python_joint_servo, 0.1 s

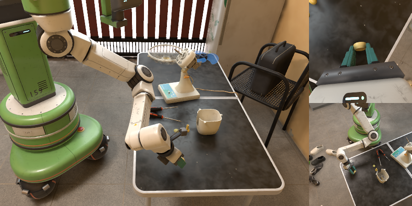R joints 113 -57 -70 111 155 102 -134, 792 173 543, 18 49 -86, 98 -13 13, 33. Torso joints 166. Camera 1112 -351 1294, -52 60 -61, 73 68 3
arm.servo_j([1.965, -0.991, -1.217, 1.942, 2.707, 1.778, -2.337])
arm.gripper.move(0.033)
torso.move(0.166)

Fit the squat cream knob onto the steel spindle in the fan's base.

arm.servo_j([1.857, -0.981, -1.288, 1.950, 2.634, 1.689, -2.307])
arm.gripper.move(0.020)
